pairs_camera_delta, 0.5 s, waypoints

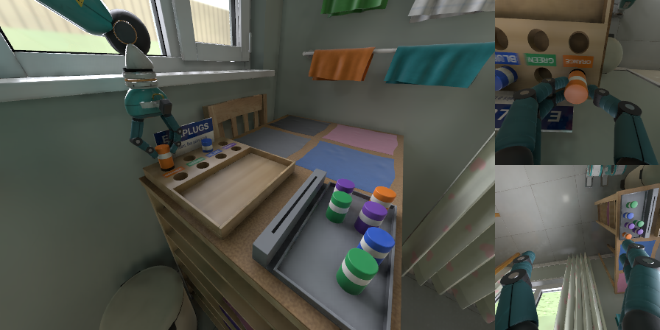R 418 -128 -149, 0 85 52, -70 -37 61, 126, tips 0 -75 146, 12 74 147, -12 74 147. L -221 -40 428, 0 85 52, -64 40 -66, 26, tips 0 22 145, 12 -21 146, -12 -21 147. Base. Head 46 31. Camera 278, 0 -85 -52

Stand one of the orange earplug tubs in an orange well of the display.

R: position x=+0 y=+0 z=+1 rotation rx=+0.0 ry=+0.1 rz=+0.0 | L: position x=-1 y=+2 z=+1 rotation rx=+1.0 ry=+0.0 rz=+0.0 grip=-14 thumb thumb_x=+0 thumb_y=-10 thumb_z=-3 index index_x=+0 index_y=+6 index_z=-1 middle middle_x=+0 middle_y=+9 middle_z=-2 | base forward=+0 left=+0 turn_left=+0.0 | head pan=-0.2 tilt=-0.1
